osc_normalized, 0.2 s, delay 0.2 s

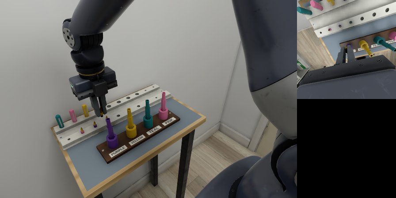R 507 119 104, 0 0 -100, 0 -100 0, 8. Base. Camera 81 258 434, 66 -49 -57, -61 -79 -3

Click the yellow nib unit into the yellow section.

[-0.091, -0.150, 0.043, 0.000, 0.000, 0.000, 0.99, 0.000, 0.000, 0.000]
